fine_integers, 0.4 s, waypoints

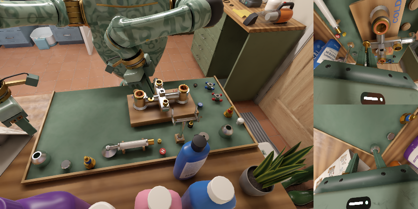R 578 -337 1035, 0 1 -100, 76 64 1, 43. L 504 39 1042, 16 34 -93, -91 42 0, 7. Base. Camera 892 -19 1440, -63 13 -76, 17 98 3
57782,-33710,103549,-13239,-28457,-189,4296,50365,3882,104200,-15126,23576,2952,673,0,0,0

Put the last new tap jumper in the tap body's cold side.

57789,-33715,103557,-13241,-28461,-195,4296,46029,120,104660,-15162,23608,2969,0,9,3,0
